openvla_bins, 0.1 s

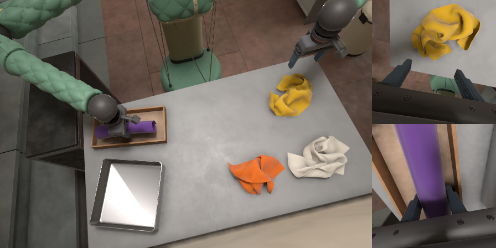R -243 21 843, 10 35 93, 6 93 -35, 47. L 442 -235 760, 11 35 93, -97 25 2, 89. Base. Camera 830, -10 -35 -93

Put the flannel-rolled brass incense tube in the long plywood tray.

128 129 132 128 128 128 86 128 128 128 128 128 128 207 128 128 128
